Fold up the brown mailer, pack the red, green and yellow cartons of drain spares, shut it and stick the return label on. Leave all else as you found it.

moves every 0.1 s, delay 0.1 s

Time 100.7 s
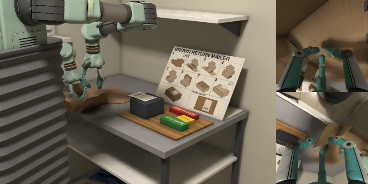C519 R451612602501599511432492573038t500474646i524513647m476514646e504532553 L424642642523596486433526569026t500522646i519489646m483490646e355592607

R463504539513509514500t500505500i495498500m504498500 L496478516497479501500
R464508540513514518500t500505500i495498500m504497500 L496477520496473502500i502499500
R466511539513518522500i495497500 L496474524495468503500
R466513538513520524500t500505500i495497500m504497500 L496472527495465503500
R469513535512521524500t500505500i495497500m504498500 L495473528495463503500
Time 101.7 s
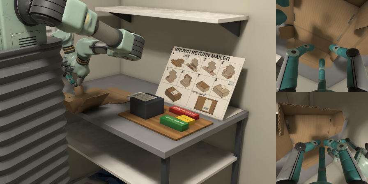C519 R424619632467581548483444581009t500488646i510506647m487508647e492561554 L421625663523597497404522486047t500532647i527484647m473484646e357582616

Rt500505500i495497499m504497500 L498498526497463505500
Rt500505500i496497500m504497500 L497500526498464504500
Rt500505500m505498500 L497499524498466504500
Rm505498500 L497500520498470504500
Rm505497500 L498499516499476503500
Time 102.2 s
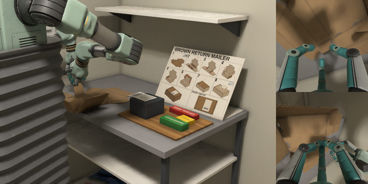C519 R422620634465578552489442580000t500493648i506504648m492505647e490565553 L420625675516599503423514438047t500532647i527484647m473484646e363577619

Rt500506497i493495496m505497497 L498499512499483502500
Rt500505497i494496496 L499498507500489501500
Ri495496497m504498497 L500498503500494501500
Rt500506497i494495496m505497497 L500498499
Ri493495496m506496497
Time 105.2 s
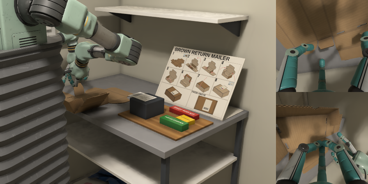C519 R421622635465578552489442580000t500493647i506504648m493504647e489565553 L419628679512599505438511423100t500607632i529483647m471483647e367572621

R475531526t500504498 L499517499t500507495
R474533527i495498497 L499516499
R477531523 L499514499t500505495
R483527517 L499510498t500504496
R489522511 L499505497t500504496
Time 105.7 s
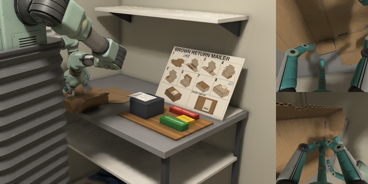C519 R411635646465578551488442581000t500493647i506504647m493504647e474571560 L419636679512599504438511423106t500615625i529483647m471483647e368572621

R493519506
R496517503 Lt500500501
R497518502 L500498498
R498518501
R497517501 Lt500499500
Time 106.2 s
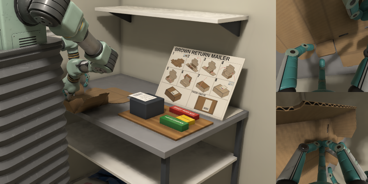C519 R408644649465578551489442581000t500493647i506504647m493504647e466575562 L419637679512599505438511423106t500616624i529483647m471483647e368573621

R498513500 Lt500498502
Rt500506497i490495494m510494494 Lt500497502
Rt500512492i480488485m520487485 Lt500498502
Rt500519486i471482474m528482475 Lt500499501
Rt500519487i471481475 Lt500499501
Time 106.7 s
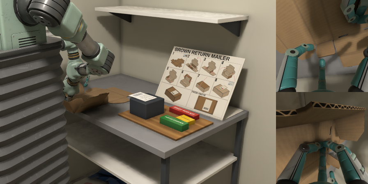C519 R408647649465578552489441580000t500497644i505507647m494506647e463576563 L419637679512599505438511423104t500613626i529483647m471483647e369572621

Lt500499500
Rt500519488m527482477 Lt500496504i492505500m509505500
Ri471480475 Lt500504496i493504501m507504501
Lt500504497i491506499m510505499
Rt500519488m527481477 Lt500505495i490506497m511506497
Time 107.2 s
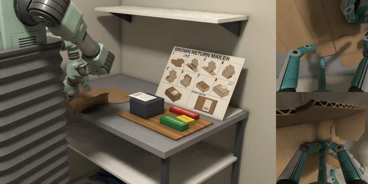C519 R408647650465578552489441580000t500498644i505507647m494506646e463577563 L419637679512599505438511423095t500612627i524486647m476487647e369572621

Rt500520488 Lt500504497i489506497m511506497
Lt500504496i490506497m510506497
Lt500504496i491505497m510506497
Lt500501499i491505497m510506497
Rt500519487 Lt500501499i491505497m510506496
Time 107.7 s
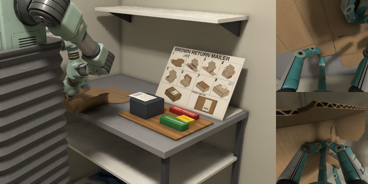C519 R408647649465578552489441580000t500499644i505507647m494507646e463577563 L419637679512599505438511423077t500618622i510494643m491495643e369572621

Lt500499501i491505497m510506495
Li490505496m511506494
Li490504495
Lt500501499i490503495m510504494
Li490502495m510503494
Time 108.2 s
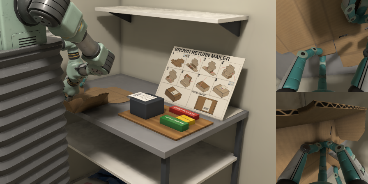C519 R408647649465578552489441580000t500499644i505507647m494507646e463577563 L420637679512599505438511423072t500617622i508498644m493498643e369572621

hold
L497498496
L494495493499502501500
L491492489498503502500
L488491487497505503500
L487491485497506504500
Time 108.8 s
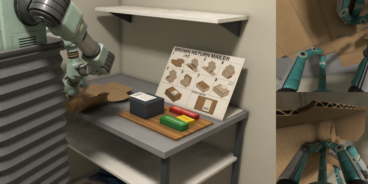C519 R408647649465578552489441580000t500499644i505507647m494507646e463577563 L418635677511599503436510424073t500618621i508497644m493497644e367574620

L487492485497506504500
L487493484497506504500
L487495483497504504500
L487497483496503504500
L487499483496502505500
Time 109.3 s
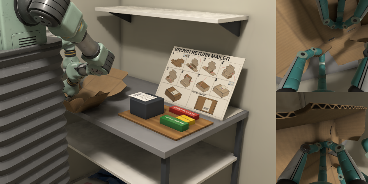C519 R407647650464578552489441580000t500499644i505507647m494507646e462577563 L413633671506600499430504429073t500618621i508496644m493497644e364578618

L488501483495501505500
L488503483495500506500
L489505483495498505500
L489507484496497505500
L489509485497497503500
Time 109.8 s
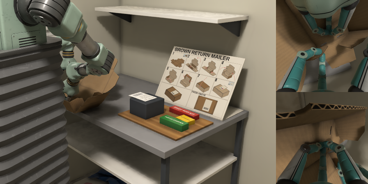C519 R407647650464578552489441580000t500499644i505507647m494507646e462577563 L408634665499600493430494429073t500618621i507496644m493497643e363580616

L489510486
L491509489499498500500
L494506492
hold
hold
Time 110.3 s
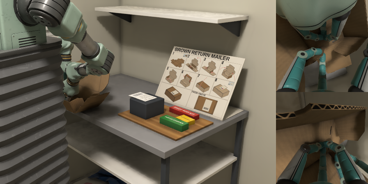C519 R407647650464578552489441580000t500499644i505507647m494507647e462577563 L405637661498600491432492427073t500618621i507496644m493498643e360584613

hold
R501503498 L497501497500498501500
R501502498499499499500 L496503496500497500500
R501501498 L495504495501496500500
R501500498 L496504494501496500500
R502496497500499500500m528480476 L497503495
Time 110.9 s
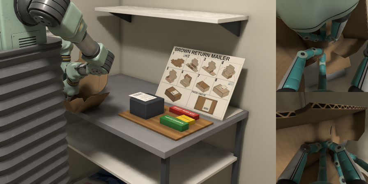C519 R407647650464578552488441580000t500499644i505507647m494507647e462576563 L405638660499600491434493425073t500618621i507496644m493498643e359586612

R504492494500499500500 L498502496500498500500
R508484490500498499500i471479474
R511476484500498497500
R517471476500496493500
R520470468500493490500
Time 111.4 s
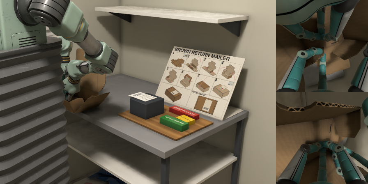C519 R409644647464578551486442580000t500498645i505507647m494506647e468575561 L404639660499600492436493423072t500618621i508497644m494499642e358587611

R523469461501489485500
R522468456501486481500e539473493
R514470457502483476500t500518488i474481478m525483479
R504476461502481474500t500511493i481486486m518488487
R494483466503480472500t500505496i489491492m510493493
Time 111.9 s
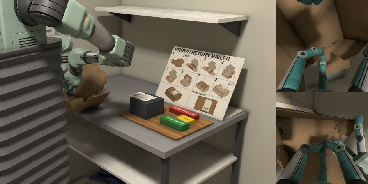C519 R418631632475584548461446575000t500498645i505507647m494506647e484567557 L404639660499600492436493423072t500618621i508497644m494499642e358587611

R488487471503479471500t500500499i495495497m503497498
R483491474502479471500i495496497
R481494476500479471500t500501499i495496497
R479497478499479471500
R479499480499479472500
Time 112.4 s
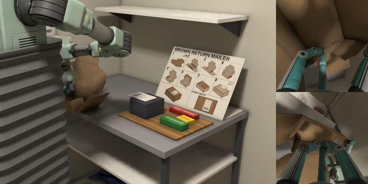C519 R415626619497588547423468555000t500495646i506506648m493505647e479559565 L404639660499600492436493423072t500618621i508497644m494499642e358587611

R480500482498481474500
R483501484498484477500
R487507487498488483500
R491515491499492488500i495497497
R496523495
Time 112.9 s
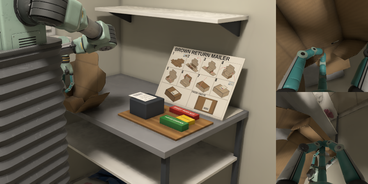C519 R407627612516587547405500532000t500494646i506505648m492505647e464556575 L404639660499600492436493423072t500618621i508498644m494499642e358587611

R500526498500498497500
R504520502
R508511506
R510502509m505498497
R511498509
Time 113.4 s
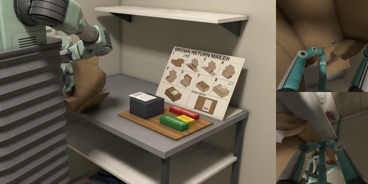C519 R407636613519586547404506528000t500494646i506506648m493505647e460561574 L404639660499600492436493423072t500618621i508498644m494499642e358587611

R510497509
R509497507
R507498505 L500500497501499499500
L500500497503499497500
L499501496505498494500
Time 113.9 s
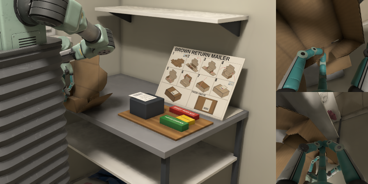C519 R411636616519586547404506528000t500494646i506506648m493505647e463559574 L404639660499600492436493423072t500618621i508498643m494500642e358587611

L499502496507498493500
hold
L500501498503500497500
hold
R501499499
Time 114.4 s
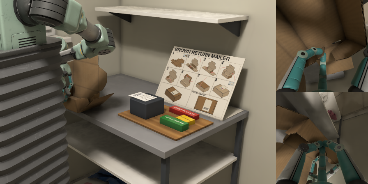C519 R412636617519586547404506528000t500494646i506506648m493505647e463559574 L404640659506600499438503422072t500618621i508498643m494500642e353591608

L500500498
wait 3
R501499499
hold
hold
Lt500496504
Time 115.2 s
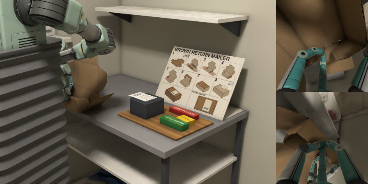C519 R412636617519586547404506528000t500494646i506506648m493506647e464559574 L404640659507600499438504422072t500618621i508498643m494500642e353591608

hold
Lt500496504
Lt500494506
Lt500492508
Lt500491508
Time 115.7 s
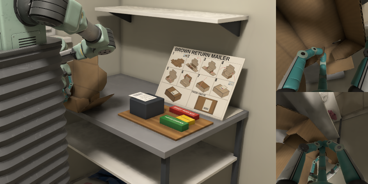C519 R412636617519586547404506528000t500494646i506506648m493505647e464559574 L404640659507600499438504422069t500613626i508498643m494500642e353591608

hold
hold
hold
hold
R497497494t500501499i496498497m505498498
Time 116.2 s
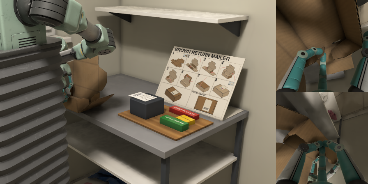C519 R412636617519586547404506528000t500494646i506506648m493505647e464559574 L404640659506600499438503422066t500608631i508498643m494500642e353591608

R494494489t500492501i504502500m497502500e498497502
R497490485499501501500t500478501i520512501m482511501
R504485483497502503500t500464501i528517501m475515501
R515478480495503504500t500472500i527515500m475515500
R523471477494504506500t500482499m484509499
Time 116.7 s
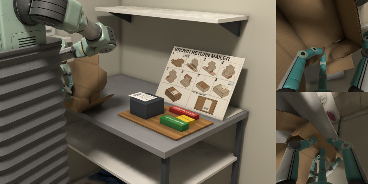C519 R411632612518587545405505529044t500468647i525517649m476516648e464558574 L404640659506600499438503422066t500608631i508498643m494500642e353591608

R533466474492506508500t500494499
R541465473491508509500t500498500i503501499
R548467476490511510500i500499499
R554472480489513510500t500501500m499499500
R559478486489514510500t500501500
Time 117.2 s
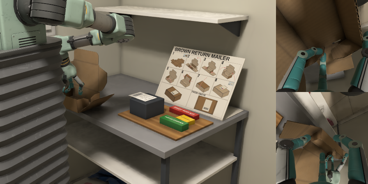C519 R427619602512594533408497539068t500457646i536522647m465522647e483546569 L404640659506600499438503422066t500608631i508498643m494500642e353591608

R561483490489514510500
R563491494490514509500t500501500i500499500
R563497498491513508500
R559503500492511507500
R552505501493510506500
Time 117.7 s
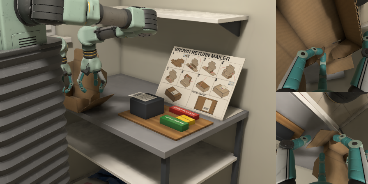C519 R453615598503599517419493558067t500458646i536521647m464521647e504538551 L404640659506600499437503422066t500608631i508498643m494500642e353591608

R540505502495508504500
R529504501497506503500
R516502501
R507501500
hold
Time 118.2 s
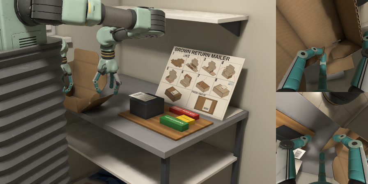C519 R467617599499599510425492566067t500458646i536521647m464521647e511537542 L404640659506600499437503422066t500608631i508498643m494500642e353591608

hold
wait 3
R498499500
hold
hold
hold
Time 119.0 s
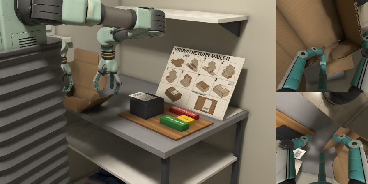C519 R467617599499599511425492566067t500458646i536521647m464521647e511537542 L404640659506600499437503422066t500608631i508498643m494500642e353591608

R502505497498500498500
R505513496496499496500
R506523495
R504529497
R498527501501500501500
R492520506503500503500
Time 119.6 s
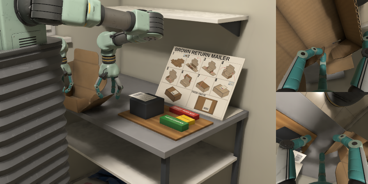C519 R469624598502600507424497565067t500458646i536521647m464521647e509541543 L404640659506600499437503422066t500608631i508498643m494500642e353591608

R486507511504500504500
R482498514505500505500
R480491516507500507500
R480487517508500508500i499503500 Lt500504497
R481486516509500510500i499504500 Lt500504497
